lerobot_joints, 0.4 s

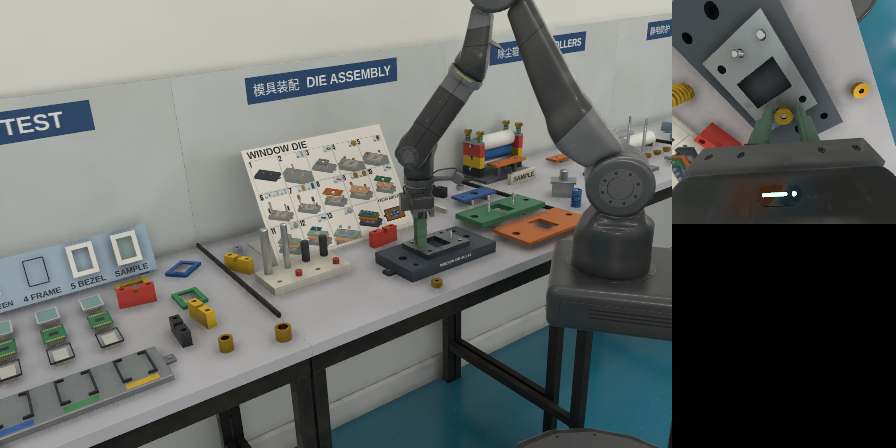R joints -2 39 105 -1 35 157, 464 -53 63, 0 0 -100, -42 91 -1, 34. Torso joints 463. Base. Camera 127 1199 600, 38 -86 -35, -92 -38 -7
{"j1.pos": -1.9, "j2.pos": 39.2, "j3.pos": 105.4, "j4.pos": -0.5, "j5.pos": 35.3, "j6.pos": 157.4, "grip.pos": 31, "t1.pos": 463.5, "forward.pos": 0.0, "left.pos": 0.0, "turn_left.pos": 0.0}

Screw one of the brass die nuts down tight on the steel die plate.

{"j1.pos": -1.8, "j2.pos": 39.0, "j3.pos": 105.4, "j4.pos": -0.2, "j5.pos": 35.4, "j6.pos": 108.0, "grip.pos": 31, "t1.pos": 463.5, "forward.pos": 0.0, "left.pos": -0.1, "turn_left.pos": 0.0}
